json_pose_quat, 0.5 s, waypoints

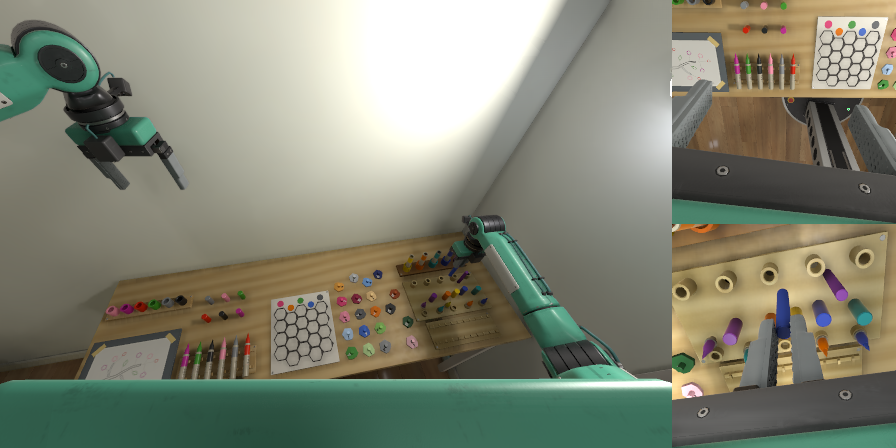R 580 -448 155, 0 -1 -100, 17 -99 1, 11. L 501 366 599, 0 0 -100, 0 -100 0, 110. Base. Head 0 49. Camera 133 0 902, 65 0 -76, 0 -100 0
{"right": {"position": [0.580, -0.448, 0.155], "rotation": [0.003, 0.996, 0.086, 0.000], "gripper": 0.011}, "left": {"position": [0.501, 0.366, 0.599], "rotation": [0.001, 1.000, 0.000, -0.001], "gripper": 0.110}, "base": [0.000, 0.000, 0.000], "head": [-0.002, 0.861]}

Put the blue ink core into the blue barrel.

{"right": {"position": [0.658, -0.470, 0.203], "rotation": [0.002, 0.996, 0.086, -0.001], "gripper": 0.009}, "left": {"position": [0.502, 0.366, 0.599]}}
